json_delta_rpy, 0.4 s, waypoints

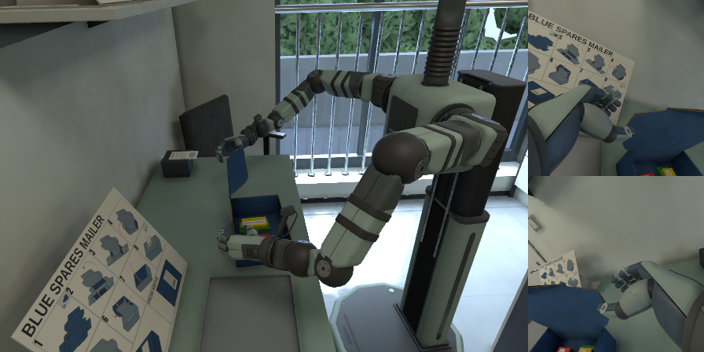R 611 -212 194, 18 95 -26, 98 -19 0, 40, tips 12 13 104, 17 65 106, 4 66 105, -10 66 102. L 614 202 193, 16 -95 -26, -99 -17 0, 41, tips 13 -13 105, 18 -66 105, 4 -66 105, -11 -66 102. Base. Camera 621 853 693, -10 -87 -48, -99 13 -2

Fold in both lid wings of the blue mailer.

{"right": {"position": {"x": 5.5, "y": 42.4, "z": -10.7}, "rotation": {"roll": 0.0, "pitch": -0.1, "yaw": 0.1}, "grip": 0.32, "thumb": {"thumb_x": 0.0, "thumb_y": 7.1, "thumb_z": 0.0}, "index": {"index_x": -0.1, "index_y": -8.9, "index_z": 0.0}, "middle": {"middle_x": 0.0, "middle_y": -8.1, "middle_z": 0.0}, "ring": {"ring_x": 0.0, "ring_y": -8.0, "ring_z": 0.0}}, "left": {"position": {"x": 4.4, "y": -40.3, "z": -10.2}, "grip": 0.34, "thumb": {"thumb_x": 0.0, "thumb_y": -6.1, "thumb_z": 0.0}, "index": {"index_x": 0.0, "index_y": 6.0, "index_z": 0.0}, "middle": {"middle_x": 0.0, "middle_y": 6.8, "middle_z": 0.0}, "ring": {"ring_x": 0.0, "ring_y": 8.1, "ring_z": 0.0}}, "base": {"forward": 0.0, "left": -0.1, "turn_left": 0.0}}
